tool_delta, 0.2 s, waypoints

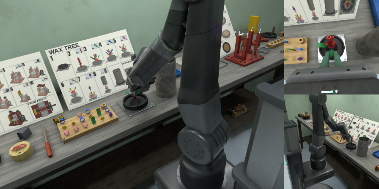R -72 499 787, -25 86 44, 87 0 50, 15. Base. Camera 584, -6 54 84, 99 10 0

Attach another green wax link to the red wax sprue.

R500500501500500500515 B500500500
